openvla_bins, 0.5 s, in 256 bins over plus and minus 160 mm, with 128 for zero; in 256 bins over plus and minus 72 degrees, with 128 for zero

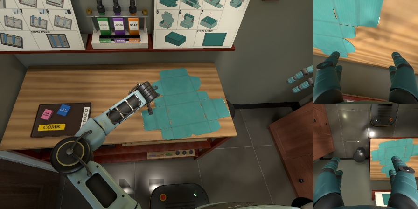R 514 -67 550, -6 47 88, -100 3 -9, 112, tips 19 -66 131, 19 66 131, -19 66 131, -19 -66 131. L -60 -48 825, -9 -3 100, -96 27 -8, 112, tips 19 66 131, 19 -66 131, -19 -66 131, -19 66 131. Base. Camera 1637, 6 -47 -88

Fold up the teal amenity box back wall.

128 128 128 128 128 128 255 128 128 128 128 128 128 128 128 128 128 128 128 128 138 132 122 126 135 255 128 128 128 128 128 128 128 128 128 128 128 128 128 128 128
